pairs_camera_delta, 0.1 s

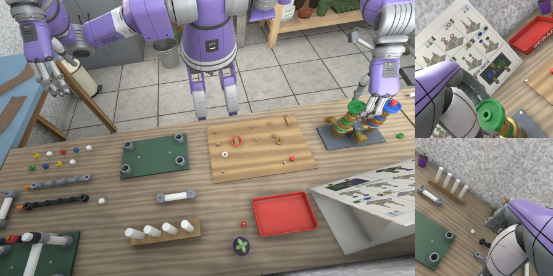R -391 -175 559, 10 52 85, 14 84 -53, 96, tips 15 -12 123, 21 106 124, 4 106 125, -13 107 122. L 458 -98 596, 9 53 85, 5 -85 52, 47, tips 15 -16 124, 23 -79 125, 6 -78 125, -10 -40 61. Base. Camera 663, -9 -52 -85

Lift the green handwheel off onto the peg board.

L: position x=-2 y=-10 z=-17 rotation rx=+0.1 ry=+0.0 rz=+0.0 grip=-15 thumb thumb_x=+0 thumb_y=-12 thumb_z=-2 index index_x=+0 index_y=+6 index_z=+0 middle middle_x=+0 middle_y=+7 middle_z=-2 ring ring_x=+0 ring_y=-1 ring_z=-2 | base forward=+0 left=+0 turn_left=+0.0
